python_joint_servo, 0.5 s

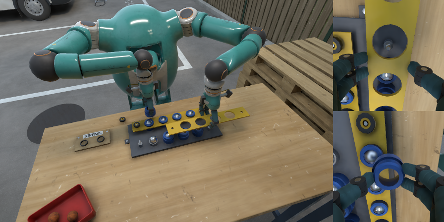R joints 100 43 -79 120 93 -83 -82, 337 -34 949, 0 0 -100, -100 1 0, 35, tips 0 -27 145, 12 25 147, -12 24 146. L joints 81 59 -64 103 -92 92 61, 462 190 937, -1 1 -100, 100 1 -1, 52, tips 0 35 145, 12 -34 146, -12 -34 146. Torso joints 474. Base. Camera 924 -73 1493, -70 14 -70, 24 97 -5
right.servo_j([1.739, 0.753, -1.384, 2.091, 1.626, -1.445, -1.435])
right.gripper.move(0.035)
right.move_thumb(0.000, -0.027, 0.145)
right.move_index(0.012, 0.025, 0.147)
right.move_middle(-0.012, 0.024, 0.146)
left.servo_j([1.420, 1.035, -1.122, 1.800, -1.603, 1.597, 1.065])
left.gripper.move(0.052)
left.move_thumb(0.000, 0.035, 0.145)
left.move_index(0.012, -0.034, 0.146)
left.move_middle(-0.012, -0.034, 0.146)
torso.move(0.474)
base.move(0.000, 0.000, 0.000)

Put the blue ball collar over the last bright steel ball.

right.servo_j([1.714, 0.724, -1.378, 1.674, 1.656, -1.476, -1.833])
right.gripper.move(0.019)
right.move_thumb(0.000, -0.008, 0.139)
right.move_index(0.012, 0.010, 0.142)
right.move_middle(-0.012, 0.011, 0.142)
left.servo_j([1.424, 1.038, -1.120, 1.804, -1.601, 1.600, 1.068])
left.gripper.move(0.036)
left.move_thumb(0.000, 0.005, 0.136)
left.move_index(0.012, -0.011, 0.140)
left.move_middle(-0.012, -0.011, 0.140)
torso.move(0.473)
